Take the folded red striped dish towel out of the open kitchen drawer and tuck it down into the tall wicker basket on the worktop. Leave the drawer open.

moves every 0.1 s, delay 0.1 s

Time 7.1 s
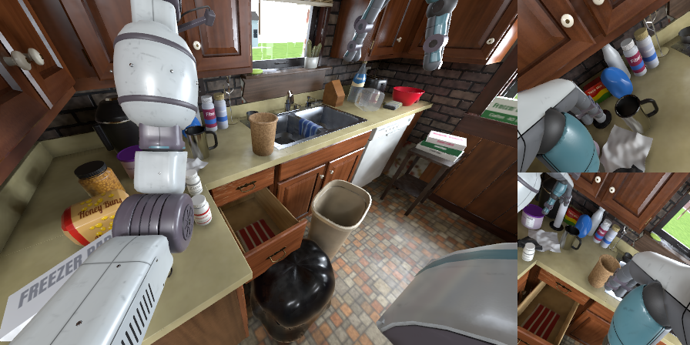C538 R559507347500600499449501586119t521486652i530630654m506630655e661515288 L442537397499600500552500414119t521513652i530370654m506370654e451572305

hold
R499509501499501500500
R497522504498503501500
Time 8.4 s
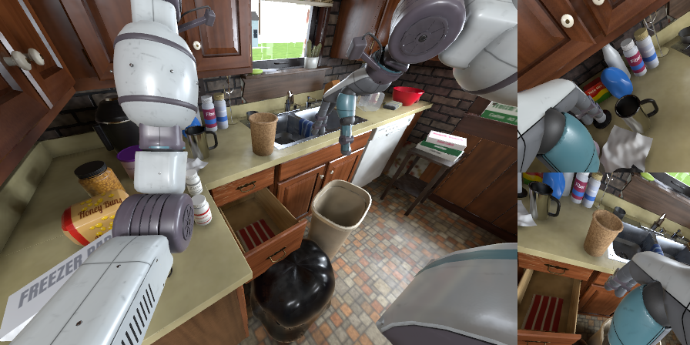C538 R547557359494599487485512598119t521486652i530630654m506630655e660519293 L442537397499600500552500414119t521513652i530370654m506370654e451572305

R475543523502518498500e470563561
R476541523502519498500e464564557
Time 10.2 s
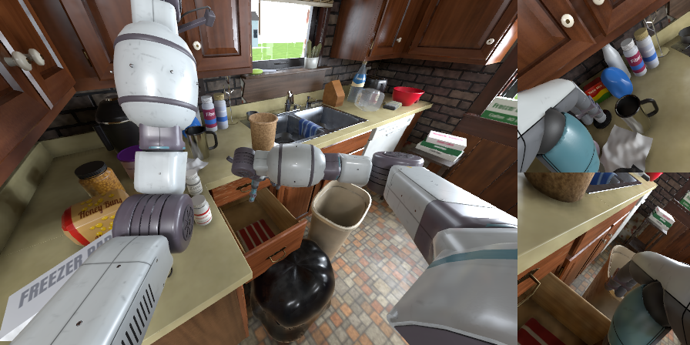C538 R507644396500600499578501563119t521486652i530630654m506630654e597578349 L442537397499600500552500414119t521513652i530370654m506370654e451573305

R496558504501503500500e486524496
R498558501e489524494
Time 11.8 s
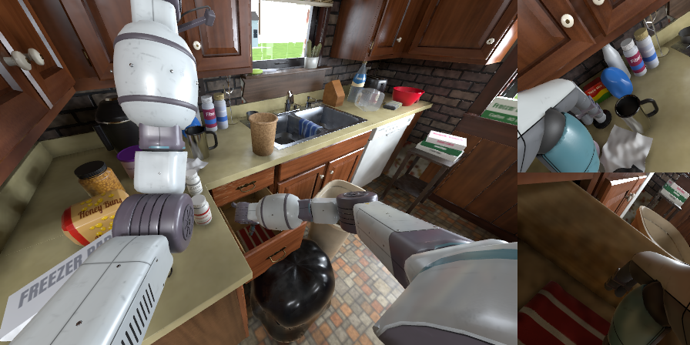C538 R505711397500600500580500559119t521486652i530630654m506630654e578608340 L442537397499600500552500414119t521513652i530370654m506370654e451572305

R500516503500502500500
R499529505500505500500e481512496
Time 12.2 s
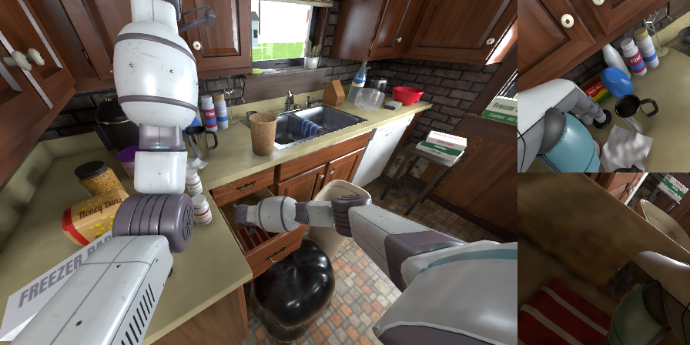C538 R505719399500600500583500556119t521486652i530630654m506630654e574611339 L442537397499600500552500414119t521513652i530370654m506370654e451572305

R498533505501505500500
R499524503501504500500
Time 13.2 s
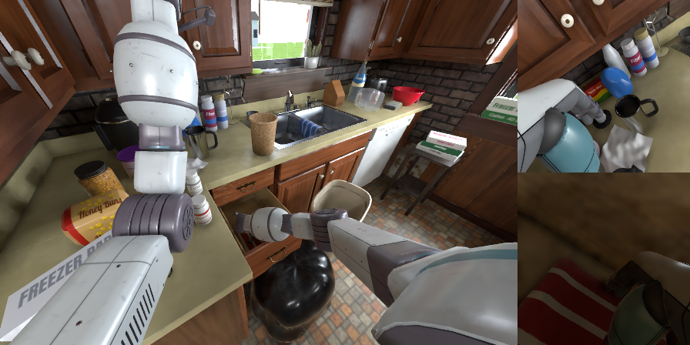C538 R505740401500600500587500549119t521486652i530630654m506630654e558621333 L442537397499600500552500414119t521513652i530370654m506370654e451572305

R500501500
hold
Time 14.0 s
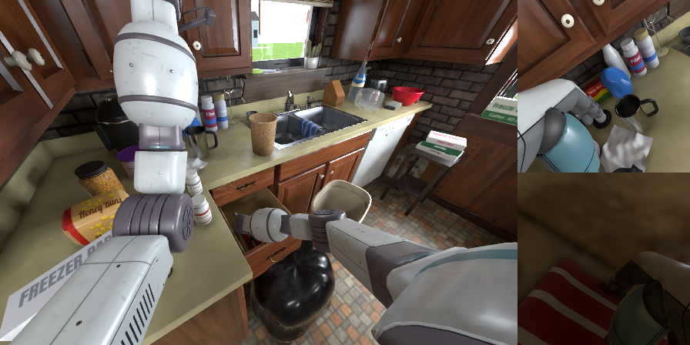C538 R505740402501600500587499549119t521486652i530630654m505631654e556621333 L442537397499600500552500414119t521513652i530370654m506370654e451572305

hold
Rm501499501
Rt500502501i500499501m501497501
Rt500505501i500495501m500494500
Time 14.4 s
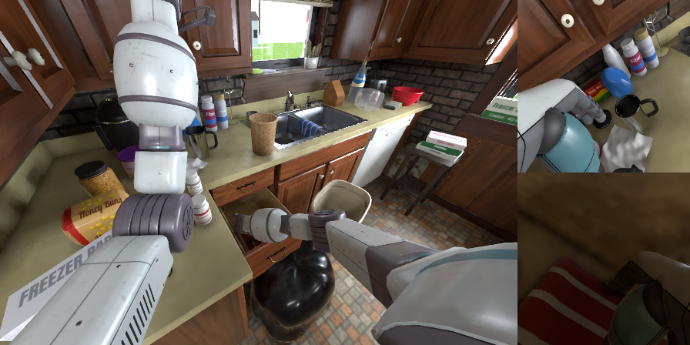C538 R505740402501600500587499549119t521486652i530630654m505631654e556621333 L442537397499600500552500414119t521513652i530370654m506370654e451572305

R500502500
Rt500507501i500496500m500494500
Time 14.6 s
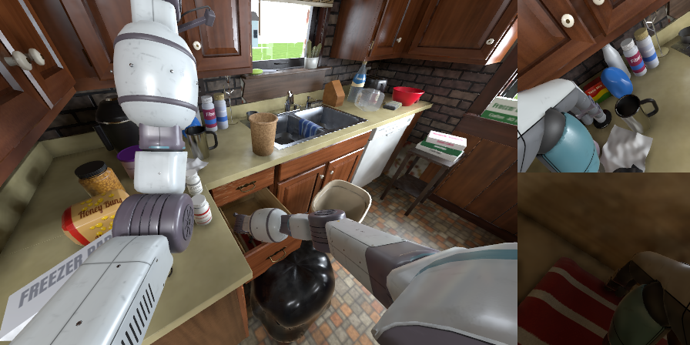C538 R505740402501600500587499549119t521487652i530627654m506630654e556621333 L442537397499600500552500414119t521513652i530370654m506370654e451572305

Rt500507501m500493501
Ri500501499m500493501
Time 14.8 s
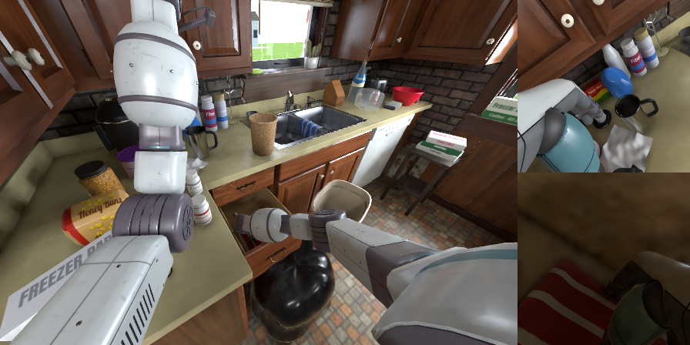C538 R505740402501600500587499549115t521489652i530623656m506627654e556621333 L442537397499600500552500414119t521513652i530370654m506370654e451572305

Ri500502499
Rm500494500
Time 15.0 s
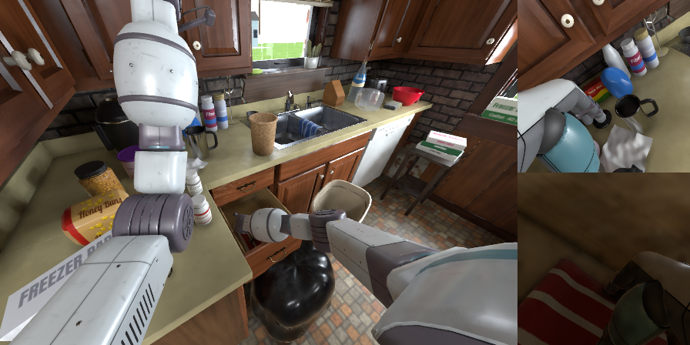C538 R505740402501600500587499549109t521493653i529621656m506623654e556621333 L442537397499600500552500414119t521513652i530370654m506370654e451572305

hold
Rt500498500i500507498m500495500
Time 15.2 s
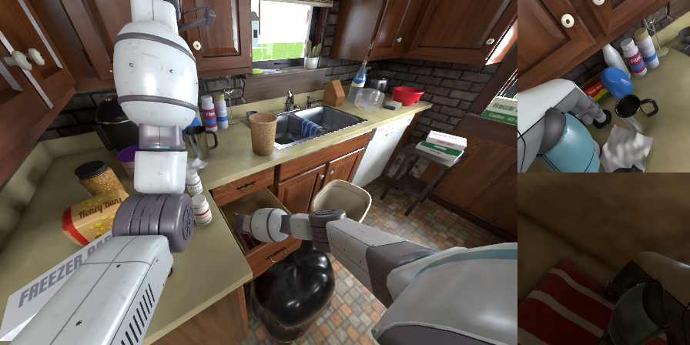C538 R505740402501600500587499549107t521494653i529620656m506621654e557621333 L442537397499600500552500414119t521513652i530370654m506370654e451572305

Rt500496499m500494500
hold
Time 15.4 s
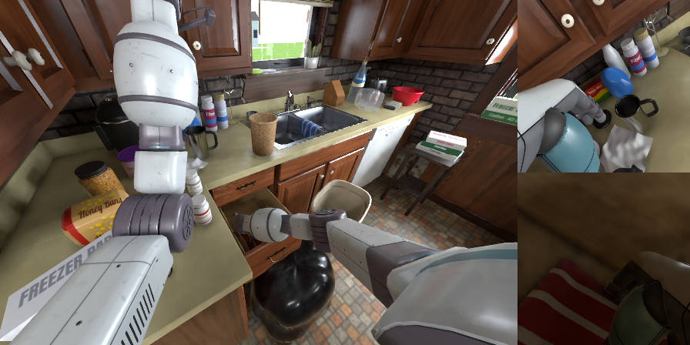C538 R504740402501600500587499549106t521493653i529620656m506619654e557621333 L442537397499600500552500414119t521513652i530370654m506370654e451572305

Rm500494501
R500502499500501501500m500494501
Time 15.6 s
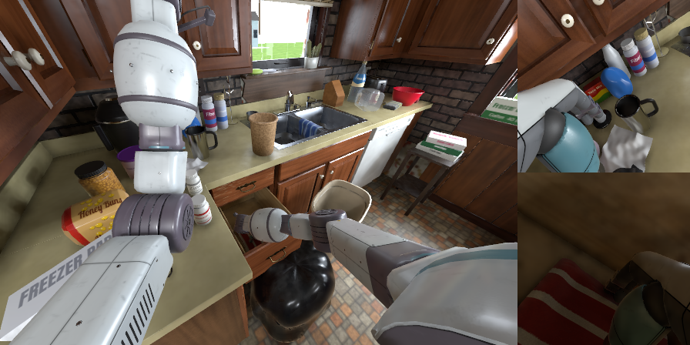C538 R505740402501600500587499549109t521491653i529624655m506617654e557621333 L442537397499600500552500414119t521513652i530370654m506370654e451572305

hold
Rm500495500
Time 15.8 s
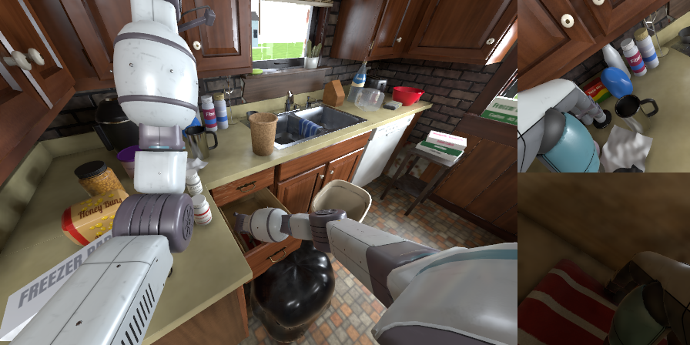C538 R505740402501600500587499549109t521490653i529625655m506615654e557621333 L442537397499600500552500414119t521513652i530370654m506370654e451572305

Rm500495500
Rm500495500
Rm500495500
Rm500495500
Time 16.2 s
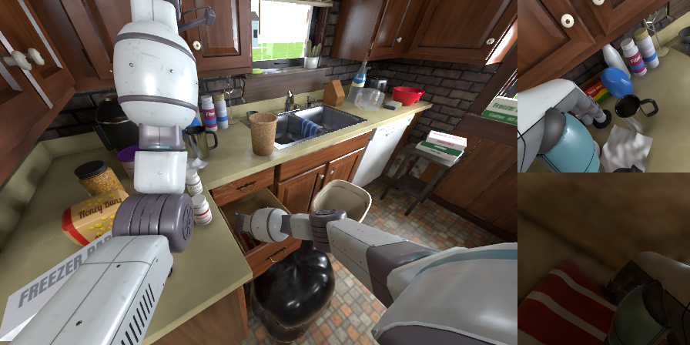C538 R505740402501600501587499548108t521490653i529625655m506612654e557621333 L442537397499600500552500414119t521513652i530370654m506370654e451572305

Rm500495500
Rm500495500
hold
Rm500495501
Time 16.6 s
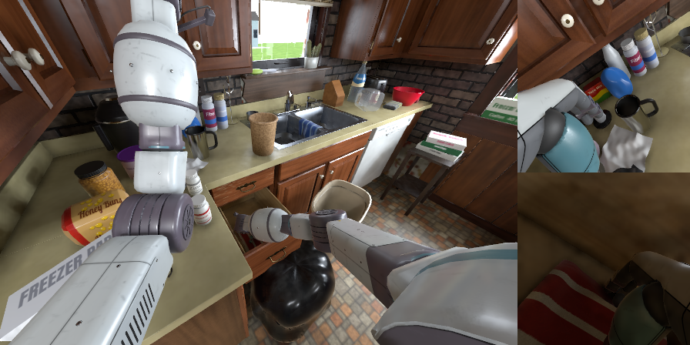C538 R505740402501600500587499548106t521490653i529625655m506609654e557621333 L442537397499600500552500414119t521513652i530370654m506370654e451572305

Rm500495501
hold
Rm500495500
Rm500495500
hold
Rm500495500
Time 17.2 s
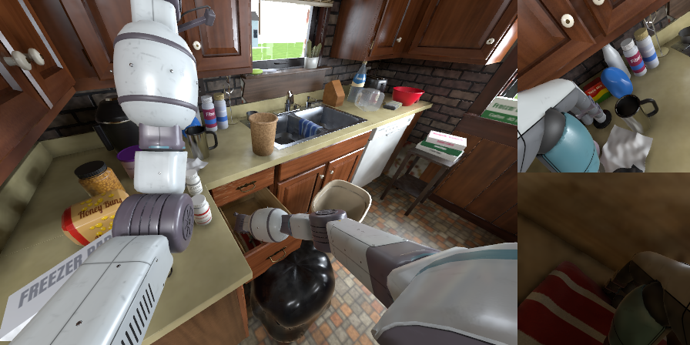C538 R505740402501600500587499548105t521490653i529625655m506606654e557621333 L442537397499600500552500414119t521513652i530370654m506370654e451572305

Rm500495500
hold
Rm500495500
hold
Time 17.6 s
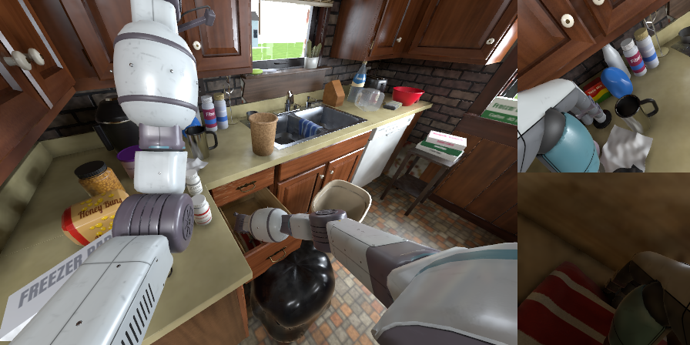C538 R505740402501600500587499548104t521489653i529625655m506602654e557621333 L442537397499600500552500414119t521513652i530370654m506370654e451572305

Rm500495500
hold
Rm500495500
hold
Rm500495500
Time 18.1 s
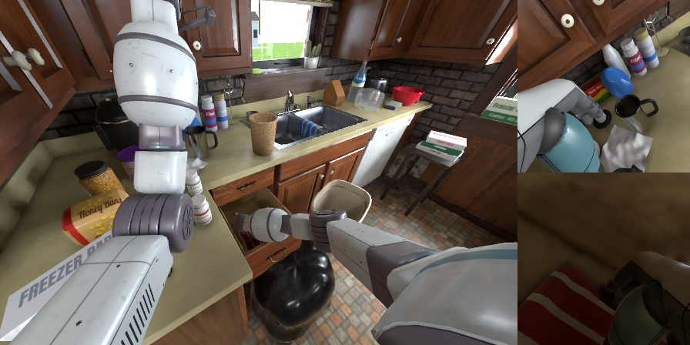C538 R505740402501600500587499548102t521489653i529625655m506599654e557621333 L442537397499600500552500414119t521513652i530370654m506370654e451572305

hold
Rm500495500
hold
Rm500496500
Rm500496500
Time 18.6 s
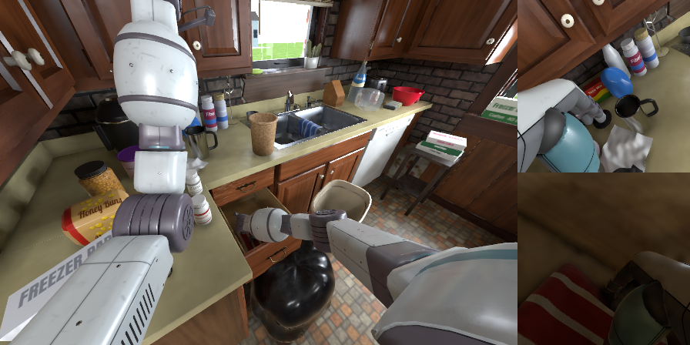C538 R505740402501600500587499548101t521489653i529625655m506595654e557621333 L442537397499600500552500414119t521513652i530370654m506370654e451572305

Rm500496500
Rm500496500
Rm500496500
Rm500496500
Rm500496500
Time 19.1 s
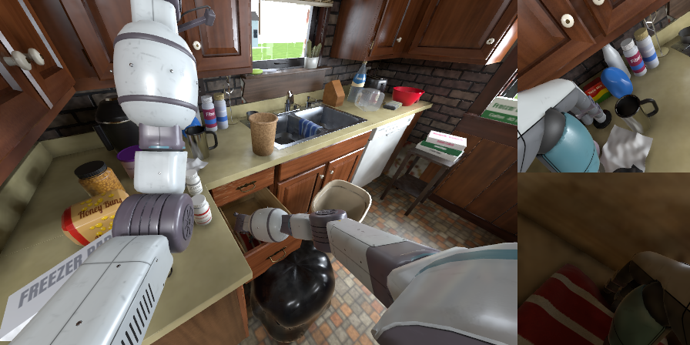C538 R505740402501600500587499548099t521489653i529625655m506592654e557621333 L442537397499600500552500414119t521513652i530370654m506370654e451572305

Rm500496500
Rm500496500
Rm500496500
Rm500496500
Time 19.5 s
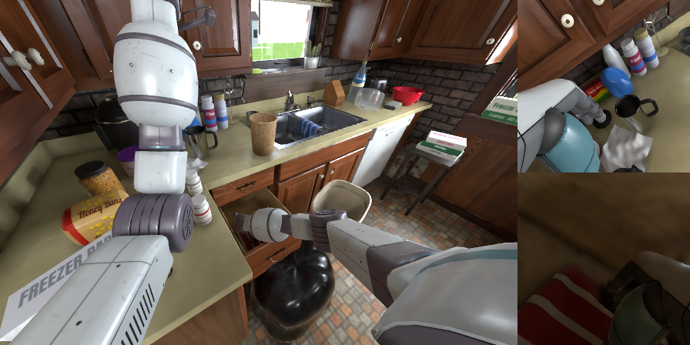C538 R505740402501600500587499548098t521489653i529625655m506590654e557621333 L442537397499600500552500414119t521513652i530370654m506370654e451572305

Rm500496500
R499501499
Rm500496500
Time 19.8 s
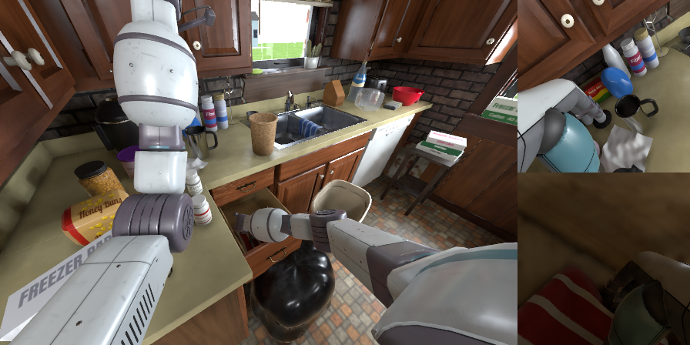C538 R505740402500600500587499548097t521489653i529625655m506588654e557621333 L442537397499600500552500414119t521513652i530370654m506370654e451572305

Rm500496500
R500501500m500496500
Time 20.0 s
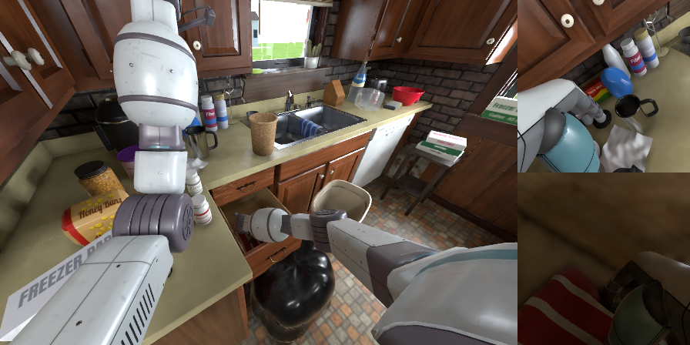C538 R505740402500600500587500548096t521489653i529625655m506586654e557621333 L442537397499600500552500414119t521513652i530370654m506370654e451572305

Rm500496500
Rm500496500
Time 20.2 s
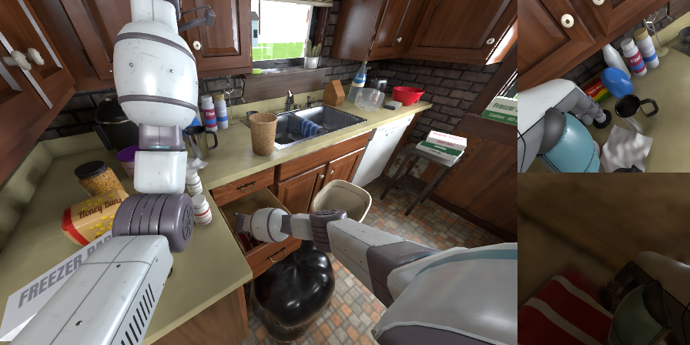C538 R505740402500600500587500548095t521489653i529625655m506584654e557621333 L442537397499600500552500414119t521513652i530370654m506370654e451572305

Rm500496500
Rm500496500
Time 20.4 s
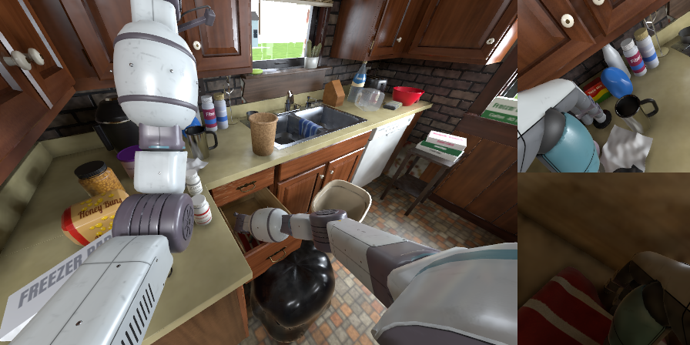C538 R505740402500600500588500548094t521489653i529625655m506582654e557621333 L442537397499600500552500414119t521513652i530370654m506370654e451572305

Rm500496500
Rm500496500
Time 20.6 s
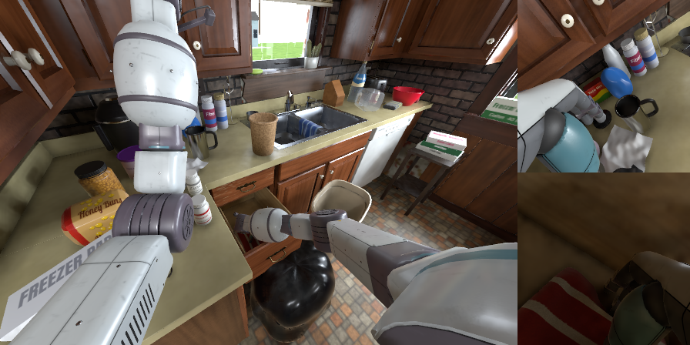C538 R505740402500600500588500548093t521489653i529625655m506580654e557621333 L442537397499600500552500414119t521513652i530370654m506370654e451572305

Rm500496500
Rm500496500
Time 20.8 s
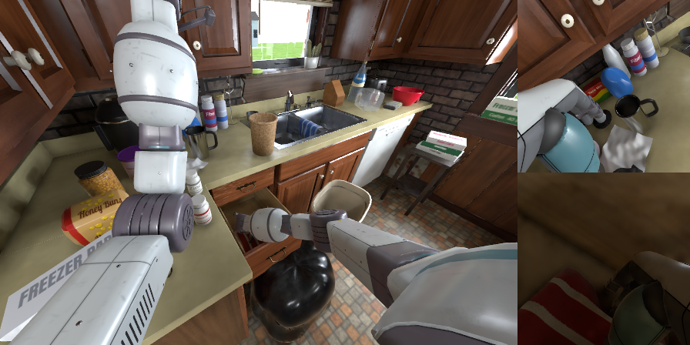C538 R505740402500600500588500548092t521489653i529625655m506579654e557621333 L442537397499600500552500414119t521513652i530370654m506370654e451572305

Rm500496500
Rm500496500
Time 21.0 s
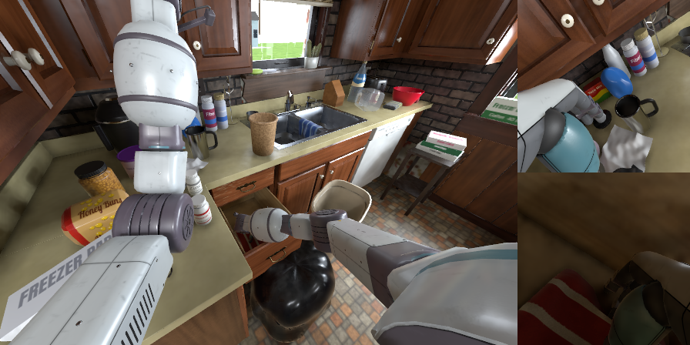C538 R505740402500600500588500548091t521489653i529625655m506576654e557621333 L442537397499600500552500414119t521513652i530370654m506370654e451572305

Rm500496500
Rm500496500
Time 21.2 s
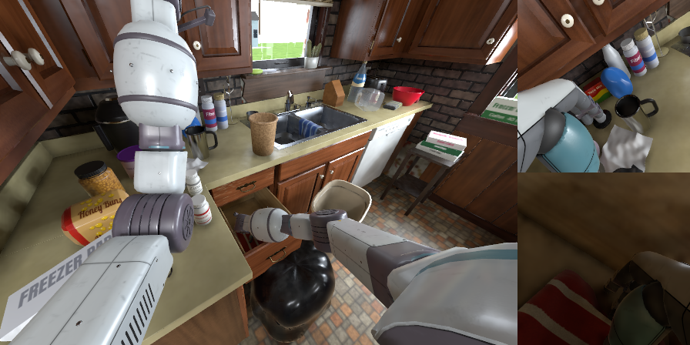C538 R505740402500600500588500548090t521489653i529625655m506575654e557621333 L442537397499600500552500414119t521513652i530370654m506370654e451572305

Rm500496500
Rm500496500
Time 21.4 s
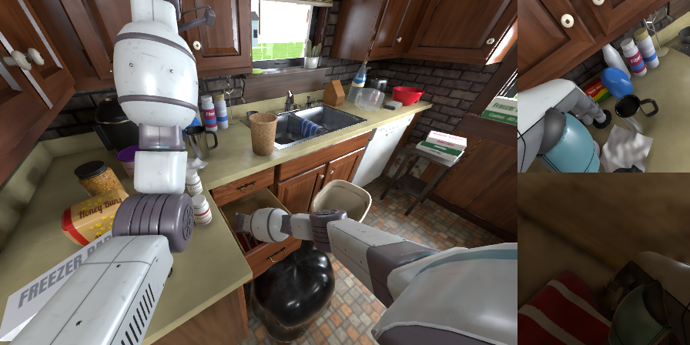C538 R505740402500600500588500548089t521489653i529625655m506572654e557621333 L442537397499600500552500414119t521513652i530370654m506370654e451572305

Rm500496500
Rm500496500
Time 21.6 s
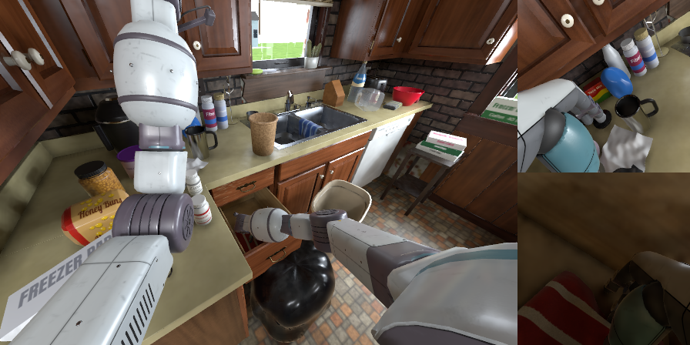C538 R505740402500600500588500548088t521489653i529625655m506570654e557621333 L442537397499600500552500414119t521513652i530370654m506370654e451572305

Rm500496500
Rm500496500
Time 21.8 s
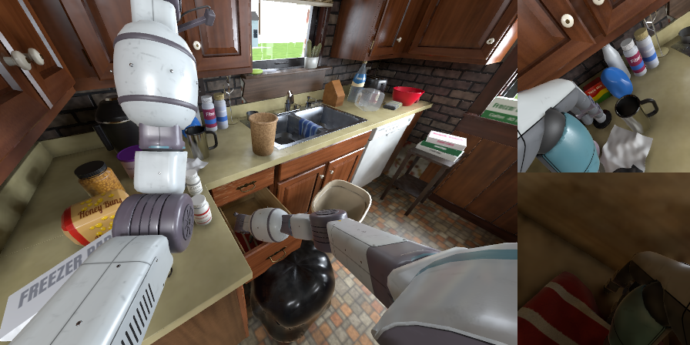C538 R505740402500600500587500548087t521489653i529625655m506568654e557621333 L442537397499600500552500414119t521513652i530370654m506370654e451572305

Rm500496500
Rm500496500
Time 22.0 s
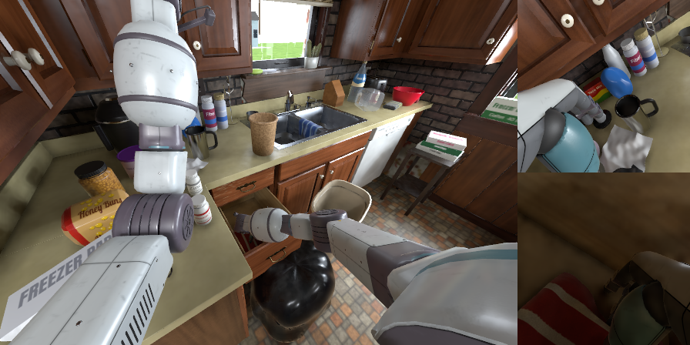C538 R505740402500600500588500548085t521489653i529625655m506565654e557621333 L442537397499600500552500414119t521513652i530370654m506370654e451572305

Rt500503501m500498500
Rt501515503i500495502m500498499
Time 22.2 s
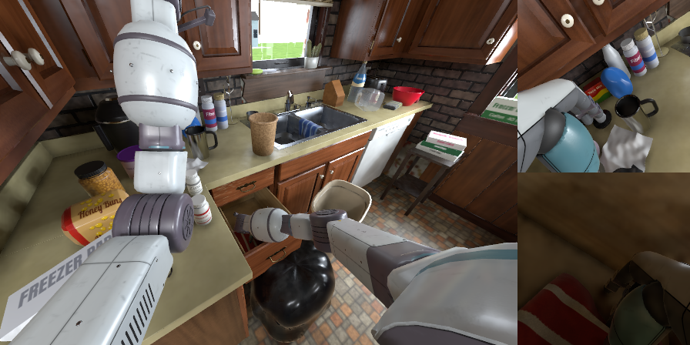C538 R505740402500600500588500548084t521489653i529625655m506563654e557621333 L442537397499600500552500414119t521513652i530370654m506370654e451572305

Rt501526504i500487503m501495497
R500500500t501531503i500483503m501493496
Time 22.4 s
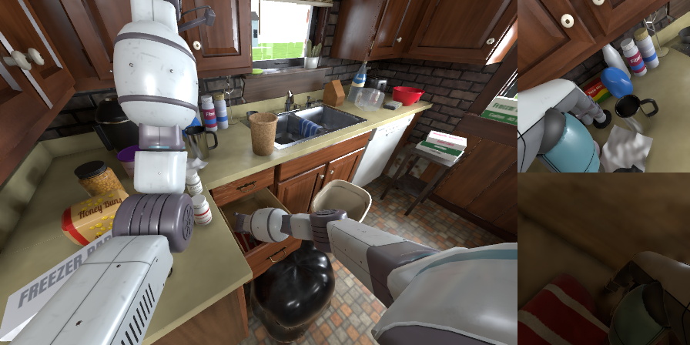C538 R504740402500600500587500548076t521496654i529622656m506562654e557621333 L442537397499600500552500414119t521513652i530370654m506370654e451572305

Rt501525501i500487502
Rt501517500i500492501m500496498
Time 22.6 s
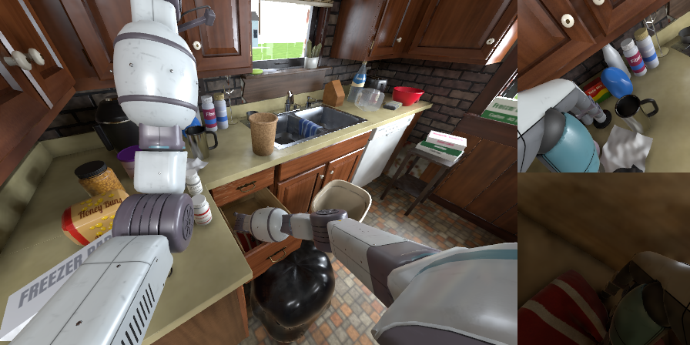C538 R504740402500600500587500548052t521512657i529611658m506558651e558621333 L442537397499600500552500414119t521513652i530370654m506370654e451572305

Rt501510499m500497499
Rt501508499i500497500
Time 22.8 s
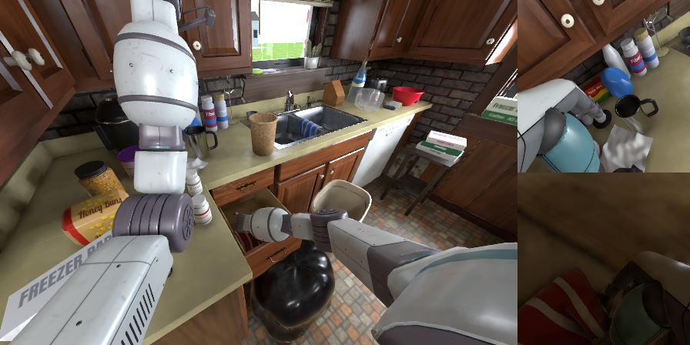C538 R504740402499600500587501548042t522519656i529606659m506556650e558621333 L442537397499600500552500414119t521513652i530370654m506370654e451572305

Rm500498500
Rt501524492i500479494m500496500
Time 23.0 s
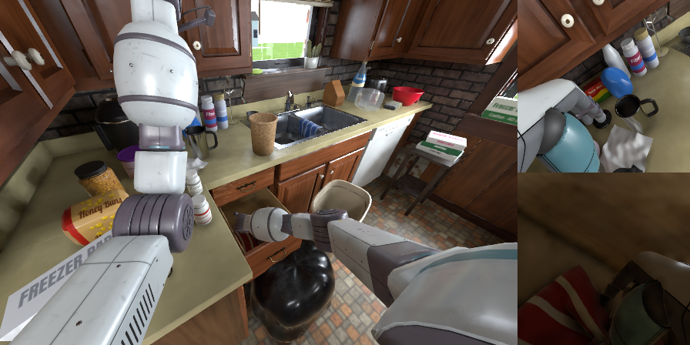C538 R504740402499600500587501548038t522522656i529605659m506555650e558621333 L442537397499600500552500414119t521513652i530370654m506370654e451572305

hold
hold
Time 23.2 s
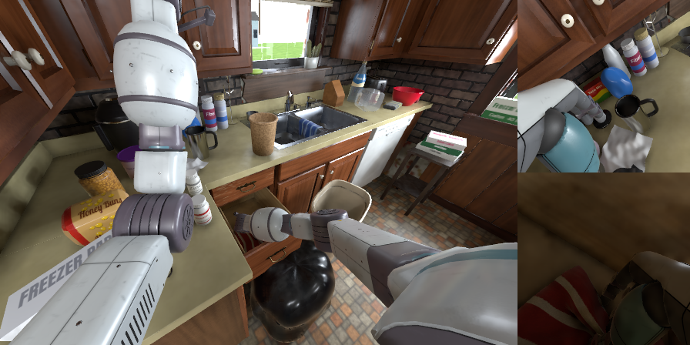C538 R504740402500600500588500548021t523532653i529592656m506555651e558621333 L442537397499600500552500414119t521513652i530370654m506370654e451572305

Rt500520494i500487497
Ri500490498m501497498
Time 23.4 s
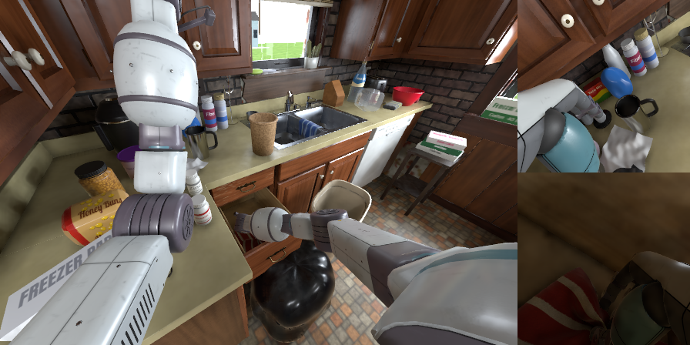C538 R505740402500600500588500548011t525539651i529585653m506555651e558621333 L442537397499600500552500414119t521513652i530370654m506370654e451572305

hold
hold
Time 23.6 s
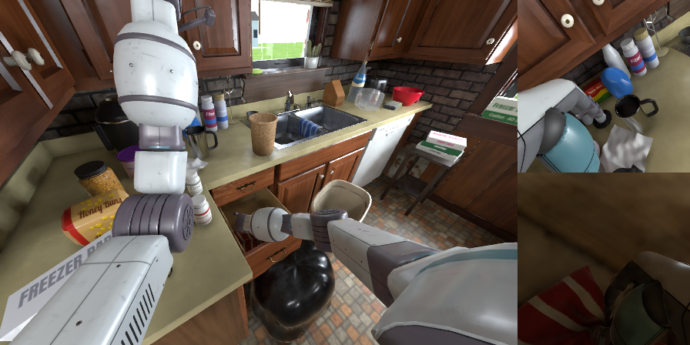C538 R505740402500600500588500548006t525541650i529579652m506556652e558621333 L442537397499600500552500414119t521513652i530370654m506370654e451572305

hold
R500488500t499512496e508492506
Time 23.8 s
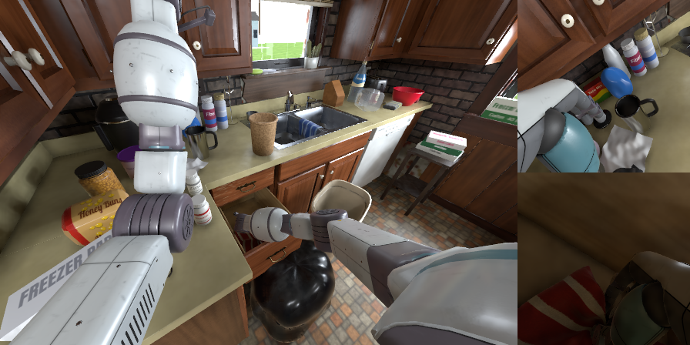C538 R505740402500600500588500548006t525542650i529579652m506557652e558621333 L442537397499600500552500414119t521513652i530370654m506370654e451572305

R500472500e519486511
R500454502e527480514
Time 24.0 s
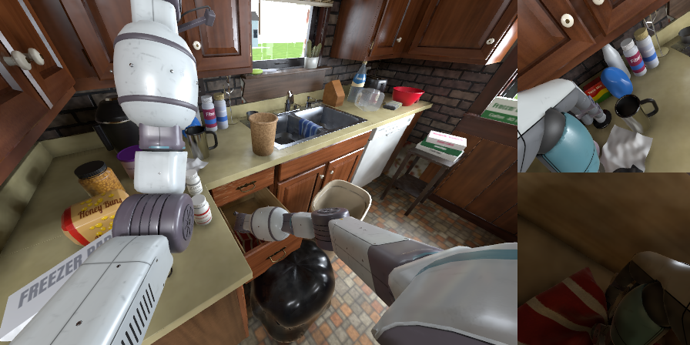C538 R505737401500600500587500548004t525543650i529579652m506557652e559620334 L442537397499600500552500414119t521513652i530370654m506370654e451572305

R500445500e529478514
R500439501e528475514
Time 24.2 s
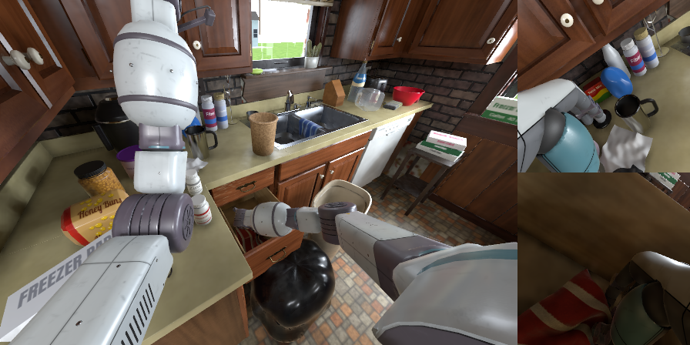C538 R505727401500600501587500548002t525545649i529578652m506557652e564616336 L442537397499600500552500414119t521513652i530370654m506370654e451572305

R500440500e526476513
R500439501499499500500e524475513
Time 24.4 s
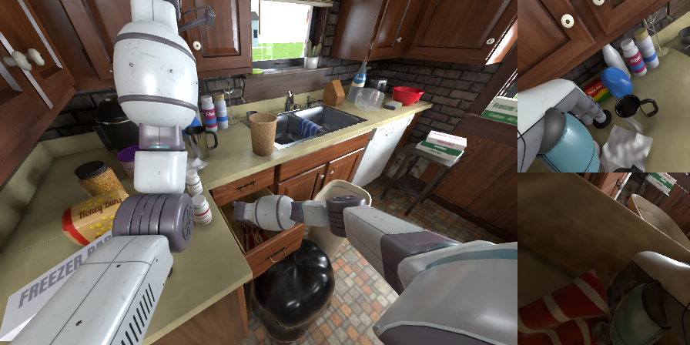C538 R504715401500600501587500548001t525546649i529578652m506557652e570612339 L442537397499600500552500414119t521513652i530370654m506370654e451572305

R500440501499497500500e522475512
R500439502500496500500e521474511
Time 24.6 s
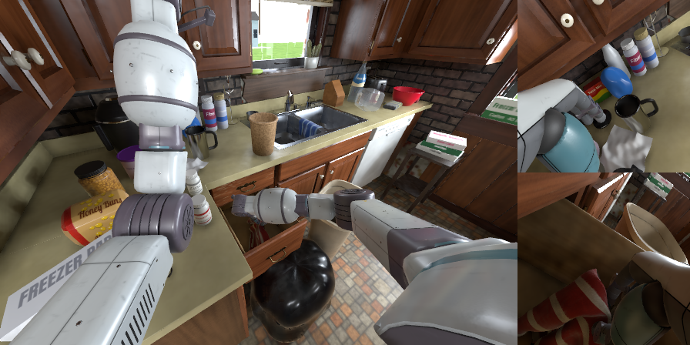C538 R505702401500600501587500549001t525546649i529578652m506557652e575607341 L442537397500600500552500414119t521513652i530370654m506370654e451572305

R501440501500495499500e520474510
R501439501501493499500e520473510
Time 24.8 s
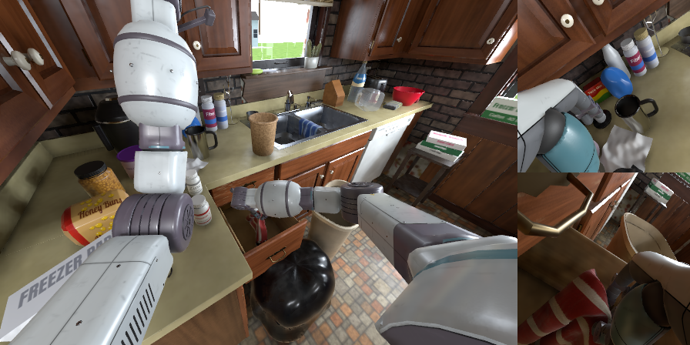C538 R504690402500600501585500552001t525546649i529578652m506557652e580601344 L442537397499600500552500414119t521513652i530370654m506370654e451572305

R500439502501491499500e520473509
R500440502501490499500e519473507
